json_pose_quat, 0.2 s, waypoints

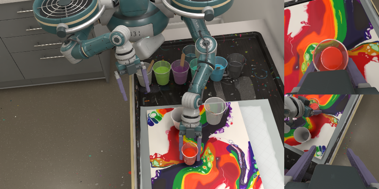R 396 -23 285, 32 12 -94, 34 -94 0, 80. L 564 153 72, 54 -9 -84, -18 -98 -1, 53. Camera 1138 62 1168, -64 -6 -77, 4 99 -11
{"right": {"position": [0.396, -0.023, 0.285], "rotation": [0.029, -0.970, -0.171, -0.171], "gripper": 0.080}, "left": {"position": [0.564, 0.153, 0.072], "rotation": [0.022, 0.955, -0.086, 0.284], "gripper": 0.053}}

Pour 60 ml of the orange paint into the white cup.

{"left": {"position": [0.564, 0.153, 0.077], "rotation": [0.025, 0.955, -0.085, 0.282], "gripper": 0.048}}
